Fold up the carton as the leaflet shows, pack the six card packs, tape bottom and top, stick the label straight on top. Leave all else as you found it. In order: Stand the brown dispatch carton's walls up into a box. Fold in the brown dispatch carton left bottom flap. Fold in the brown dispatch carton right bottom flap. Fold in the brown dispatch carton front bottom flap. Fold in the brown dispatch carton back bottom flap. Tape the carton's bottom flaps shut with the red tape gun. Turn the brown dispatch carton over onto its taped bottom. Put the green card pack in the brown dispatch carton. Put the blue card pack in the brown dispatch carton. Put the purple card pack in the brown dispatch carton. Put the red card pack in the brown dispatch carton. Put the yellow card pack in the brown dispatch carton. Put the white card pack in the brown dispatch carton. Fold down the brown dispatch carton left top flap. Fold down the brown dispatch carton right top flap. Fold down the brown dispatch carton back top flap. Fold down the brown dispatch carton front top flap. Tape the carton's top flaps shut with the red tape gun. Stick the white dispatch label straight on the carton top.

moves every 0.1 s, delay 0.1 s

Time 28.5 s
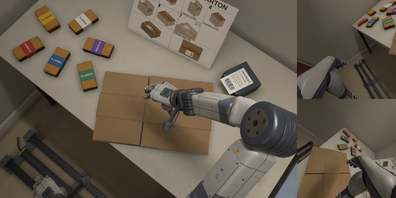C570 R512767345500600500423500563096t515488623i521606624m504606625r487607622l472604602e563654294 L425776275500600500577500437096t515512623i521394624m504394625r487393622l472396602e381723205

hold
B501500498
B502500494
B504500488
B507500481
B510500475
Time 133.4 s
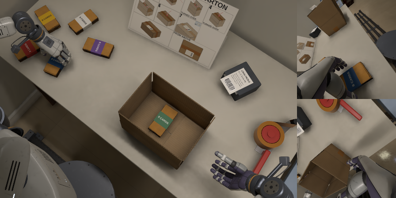C570 R558762296424521561516598487096t515488623i521605625m504606626r487607622l472604602e529739214 L403813415490599504410490543086t515504624i521403625m504403625r487402622l473406607e319742388

L500507499501501500500t500489500i500511500m500512500r500512500l499506501
Lt500497500i500499500m500501500r500506500l499499499
L500500500500500500500t500495500i500502500m500501500r500504500l499500499
Lt500490500i500506500m500503500l499499499
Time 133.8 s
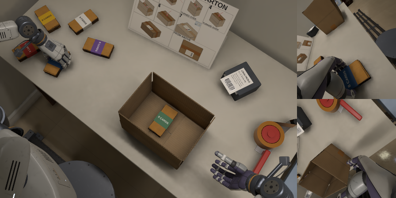C570 R558762296424521561516598487096t515488623i521605625m504606626r487607622l472604602e529739214 L403818415490599505411489543065t515493625i521413626m504414625r487415622l473416611e320742389

Lt500485499i500510499m500506499l499499498
Li500507500r500502500l499496499
Lt500486499i500508500m500505500l500494498
L502493499t500486499i500509500m500506500r501503500l500498499
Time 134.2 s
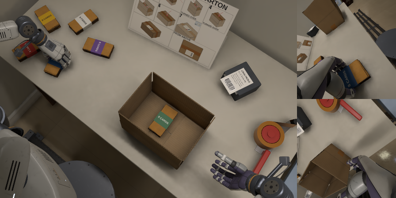C570 R558762296424521561516598487096t515488623i521605625m504606626r487607622l472604602e529739214 L403818415490599505410489543060t515490625i521415625m504415625r487416622l473416610e320742389

L509471495l500499500
L519453488500501500500l500501500
L535453479500502500500
L547461472500503500500i500508499m500504499r500502500l500499500
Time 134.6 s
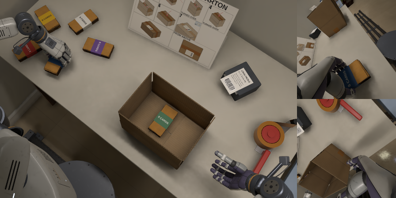C570 R558762296424521561516598487096t515488623i521605625m504606626r487607622l472604602e529739214 L406808412491599505411490544059t516490625i521416626m504416625r488416622l473412610e319742389

L552466470500503500500l500499500
L553466469500503500500
L553466468t500487499i500507500l500499500
Re500500501 L554464468500502500500l500499500e550496528
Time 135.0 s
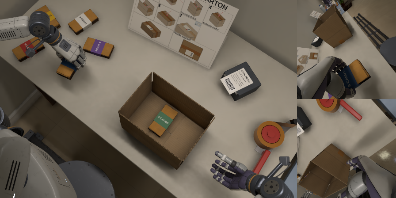C570 R558762296423521561516598487096t515488623i521605625m504606626r487607622l472604602e529739214 L427792400491599505413489547059t516490625i521416625m504416625r488416622l473413610e331744398

L553465468499503500500t500488499
L552466470499503500500t500487499l500499500
L552466469500503500500
L553465469500503499500e563484512
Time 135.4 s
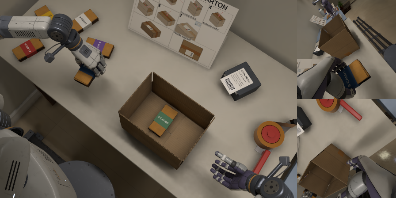C570 R558762296424521561516598487096t515488623i521605625m504606626r487607622l472604602e529739214 L449778386491599505414489551059t516490625i521416625m504416625r488416622l473411609e355742408

L553467468500502499500e563481506
L554470467500502500500e566479500
L555477467500503500500e567481494
L557484466500503500500
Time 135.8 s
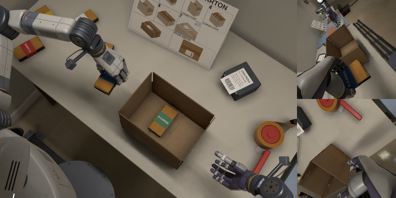C570 R558762296424521561516598487096t515488623i521605625m504606626r487607622l472604602e529739214 L471764372491599506416489554059t516490625i521416625m504416625r488416622l473411609e383734411

L559493465501503500500
L560498465501503501500
L560501465501503501500e562492472
L560502464501502500500e560491466
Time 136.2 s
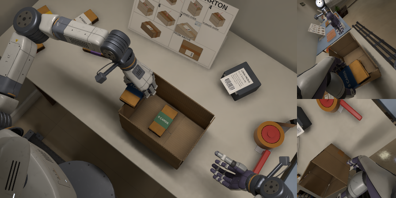C570 R558762296424521561516598487096t515488623i521605625m504606626r487607622l472604602e529739214 L495759356489599507419487557059t516490625i521416625m504416625r488416622l473411609e411729403

L560501464501502500500e558494460
L561502464501503500500e559496452
L562502464501503500500e557497444
L554502469501503500500
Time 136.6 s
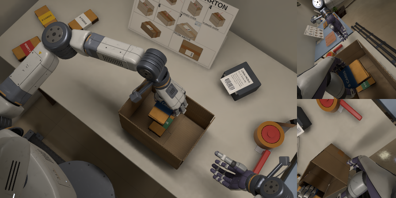C570 R558762296424521561516598487096t515488623i521605625m504606626r487607622l472604602e529739214 L520760340488599508422485560059t516490625i521416625m504416625r488416622l473411609e436726385

L531502482
hold
hold
hold
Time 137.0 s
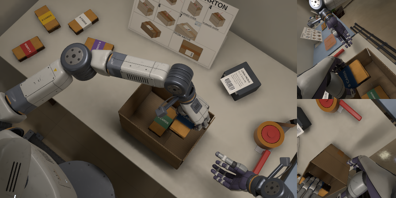C570 R558762296424520561516598487096t515488623i521605625m504606626r487607622l472604602e529739214 L535760331487599510423484562059t516490625i521416625m504416625r488416622l473411609e448726369

L500500501
hold
L502500500
hold
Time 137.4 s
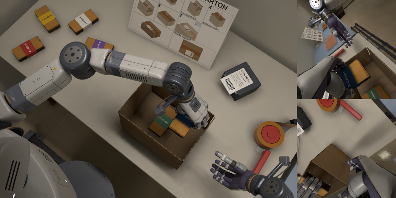C570 R558762296424521561516598487096t515488623i521605625m504606626r487607622l472604602e529739214 L534760331488599510423484562059t516490625i521416625m504416625r488416622l473411609e448726370

hold
hold
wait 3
L500499500
hold
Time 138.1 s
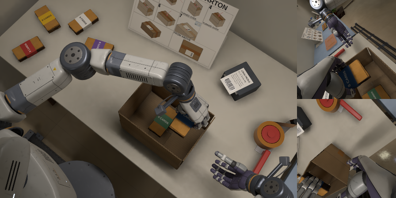C570 R558762296424521561516598487096t515488623i521605625m504606626r487607622l472604602e529739214 L535760332488599509423485562059t516490625i521416625m504416625r488416622l473411609e448726369

L500511499e499500502
L500532500e498505506
L500548501
L500553501
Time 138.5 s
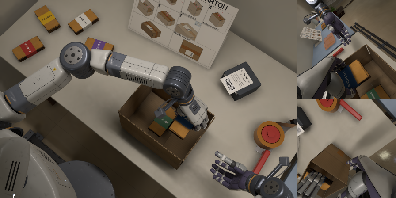C570 R558762296424521561516598487096t515488623i521605625m504606626r487607622l472604602e529739214 L535769332488599510423484562059t516490625i521416625m504416625r488416622l473411609e448727370

L500553500
L500552500
L500551499
L500552500
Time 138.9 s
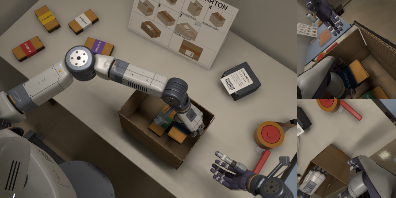C570 R558762296424521561516598487096t515488623i521605625m504606626r487607622l472604602e529739214 L535791332488599509423485562059t516490625i521416625m504416625r488416622l473411609e448739373

L500549500
L500543500
L500533500t500493500i500504500m500502500r500501500
L500524500t500499500i500501500m500501500r500501500l500499500e500509498
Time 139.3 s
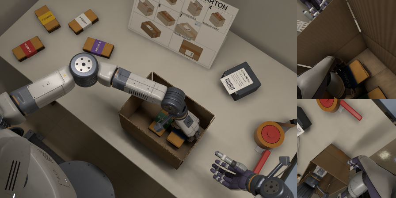C570 R558762296424521561516598487096t515488623i521605625m504606626r487607622l472604602e529739214 L535811332488599509423484562059t516490625i521416625m504416625r488416622l473411609e448750373

L500514500t500502500i500498500m500498500r500498500l500498499e500503499
R500500500 Lt500504500i500496500m500496500r500495500l500496499e501502499
Lt500506500i500493500m500493500r500492500l500495498
Ll500498499
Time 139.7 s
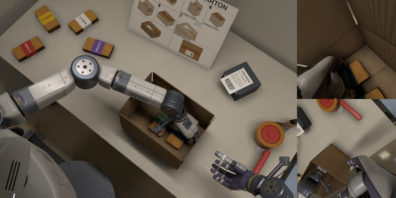C570 R558762296424521561516598487096t515488623i521605625m504606626r487607622l472604602e529739214 L535816332488599510423485562066t516494625i521413625m504413625r487413622l473408608e448754372

Li500497500
hold
Lt499500500
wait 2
L499500500m501499500
hold
L499500500
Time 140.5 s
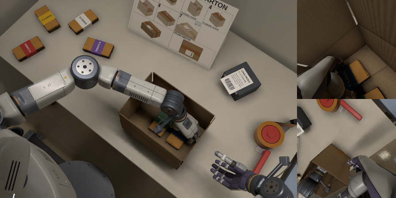C570 R558762296424521561516598487096t515488623i521605625m504606626r487607622l472604602e529739214 L535816332488599509423485562074t515498625i521408625m504409625r487408622l473407608e448754372

hold
Lm499500500
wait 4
L500472500
L500444500
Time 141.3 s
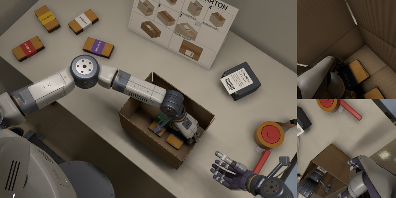C570 R558762296424521561516598487096t515488623i521605625m504606626r487607622l472604602e529739214 L534816332488599510423485562074t515498625i521408625m504408625r487408622l473407608e447754372

Re500501500 L500429500e500461503
L500431500e501461499
L500432500e502464496
L499434501t500506500i500494500m500494500r500494500l499495498e500467495
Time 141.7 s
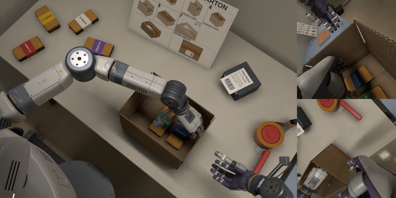C570 R558762296424521561516598487096t515488623i521605625m504606626r487607622l472604602e529740214 L534790332488599510423485562074t515498625i521408625m504408625r487408622l473407608e447740374

L495439506500498500500e496468499
L488448513500494500500i500496500e490472507
L475467528500487500500e473479527
L463485542500481499500l500499500e457486543
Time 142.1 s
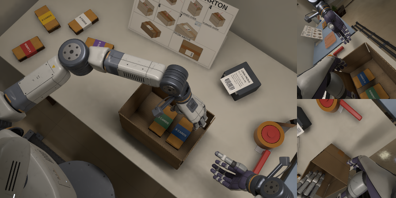C570 R558762296423521561516598487096t515488623i521605625m504606626r487607622l472604602e529740214 L532764334488599509421485559086t515503625i521402625m504403625r487403622l472403606e445726374

L456496551499478499500e447491547
L453498552499477499500
L454498550500478499500
L454498550500478499500
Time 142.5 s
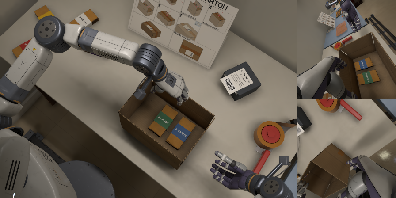C570 R558762296424521561516598487096t515488623i521605625m504606626r487607622l472604602e529740214 L515760354488599505406487533086t515504625i521402626m504402625r487402622l472402605e425722393

L454499550499478499500e444496524
L454500550499477499500
L456506549500477500500
L458515547500476500500
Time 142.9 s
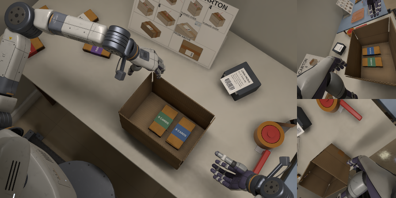C570 R558762296424521561516598487096t515488623i521605625m504606626r487607622l472604602e529739214 L497760375489599500401489501086t515504625i521402626m504402625r487402622l472402606e401721405

L460525544500475500500e455510508
L461533543500473500500e457513506
L462537542500472501500e462515504
L463539541500473501500e466516502
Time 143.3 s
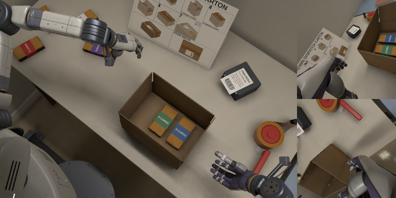C570 R558762296424521561516598487096t515488623i521605625m504606626r487607622l472604602e529740214 L480769395491600496407490464086t515504625i521402626m504402625r487402622l472402606e381726409

L463540541500473501500e468515500
L462540541501473500500
L463539541501473500500
L462540541500472501500
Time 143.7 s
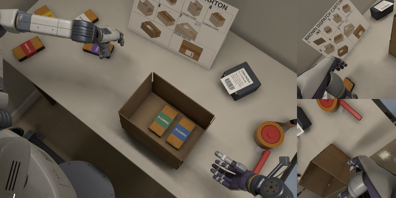C570 R558762296424521561516598487096t515488623i521605625m504606626r487607622l472604602e529740214 L464786413493599492428490431086t515504625i521402626m504402625r487402622l472402606e367733410

L462540541500472501500
L465537539501475500500e484510497
L478523524501485500500
L492508509500494500500
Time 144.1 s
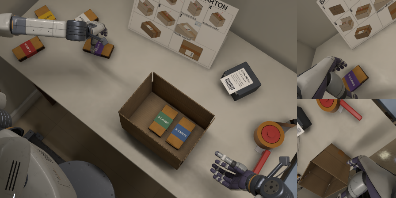C570 R558762296424521561516598487096t515488623i521605625m504606626r487607622l472604602e529740214 L449803430496599490460489409086t515504625i521402626m504402625r487402622l472402606e358739409

hold
hold
hold
hold
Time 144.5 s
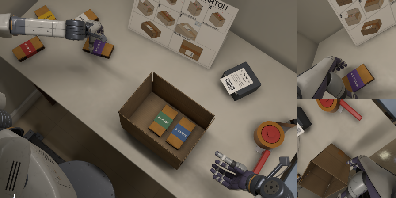C570 R558762296424521561516598487096t515488623i521605625m504606626r487607622l472604602e529740214 L447805432497599490466489407086t515504625i521402626m504402625r487402622l472402606e358739409

hold
hold
hold
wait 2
L500513500
